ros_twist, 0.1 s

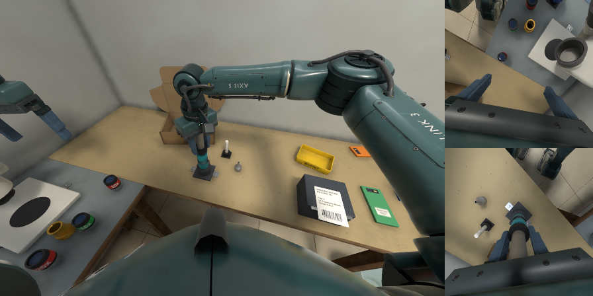R 451 50 138, 0 0 -100, -62 78 0, 39. L 409 431 242, 0 0 -100, 0 100 0, 110. Base. Head -3 46. Camera 111 -3 480, 70 -3 -72, -5 -100 0

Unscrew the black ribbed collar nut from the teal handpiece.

right_twist: {linear: {x: -0.001, y: 0.002, z: 0.011}, angular: {x: 0.01, y: -0.01, z: 0.68}}
right_gripper: {position: 0.030}
left_twist: {linear: {x: 0.000, y: 0.000, z: 0.000}, angular: {x: 0.00, y: 0.00, z: 0.00}}
left_gripper: {position: 0.110}
cmd_vel: {linear: {x: 0.000, y: 0.000}, angular: {z: 0.00}}
head: {pan: 0.00, tilt: 0.00}
